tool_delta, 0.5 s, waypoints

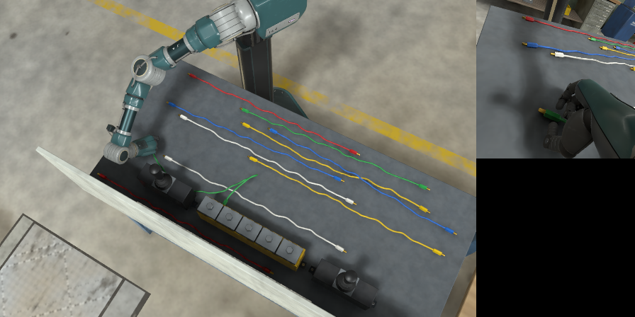R -518 1750 785, -13 97 22, 88 1 47, 13, tips 18 27 106, 18 67 108, 6 43 74, -10 40 66, -21 39 59. Base. Camera 1760, -8 92 38, 100 9 0

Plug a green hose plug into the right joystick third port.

R496502516500500500499t500500501i500500500m500500500r500500500l500501500 B500500500
